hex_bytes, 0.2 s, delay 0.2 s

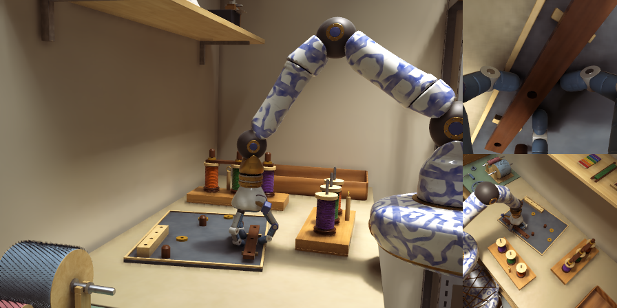R 54 394 1147, 0 100 1, -99 0 12, 47, tips 0 -31 134, 28 16 134, -27 16 134. Base. Camera 1189, 0 14 99, 100 -2 0

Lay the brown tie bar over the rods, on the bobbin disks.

800800800800800800BF88007F18077E07E380481F7E3804800800800
